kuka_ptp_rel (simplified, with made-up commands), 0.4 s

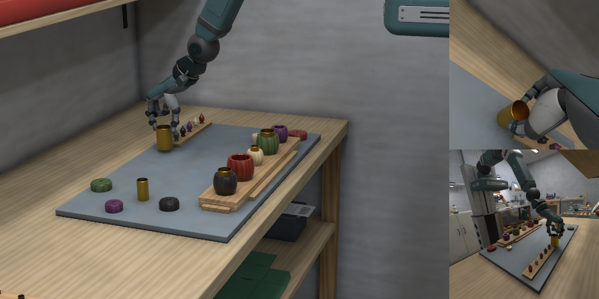R joints 9 82 68 -8 0, 716 -84 77, 0 0 -100, 99 -15 0, 20, tips 15 22 124, 15 71 125, 6 43 66. Torso joints 844. Base. Camera -90 1494 623, 36 -88 -33, -93 -37 -2

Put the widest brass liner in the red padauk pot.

PTP_REL {A1 -2.78, A2 -10.45, A3 20.91, A4 -10.43, A5 -0.01}
GRIP(5.4)
SET_middle({middle_x 0.0, middle_y 0.0, middle_z -2.4})
